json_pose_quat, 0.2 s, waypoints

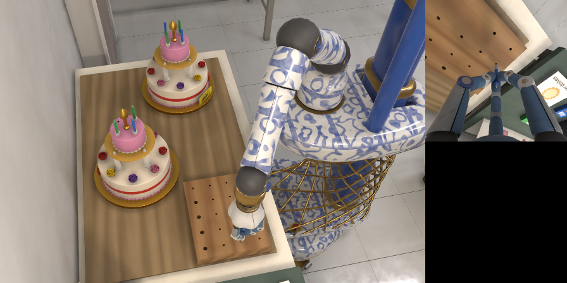R 392 376 114, 2 0 -100, -19 98 -1, 3, tips 0 -9 146, 9 5 146, -8 4 146. Base. Camera 580 899 1217, -12 -60 -79, -98 19 0
{"arm": {"position": [0.392, 0.376, 0.114], "rotation": [0.010, -0.097, 0.995, -0.002], "gripper": 0.003, "thumb": [0.000, -0.009, 0.146], "index": [0.009, 0.005, 0.146], "middle": [-0.008, 0.004, 0.146]}, "base": [0.000, 0.000, 0.000]}

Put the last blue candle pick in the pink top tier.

{"arm": {"position": [0.392, 0.374, 0.164], "rotation": [0.009, -0.097, 0.995, -0.002], "gripper": 0.000, "thumb": [0.000, 0.000, 0.141], "index": [-0.004, -0.003, 0.138], "middle": [0.005, -0.004, 0.138]}}
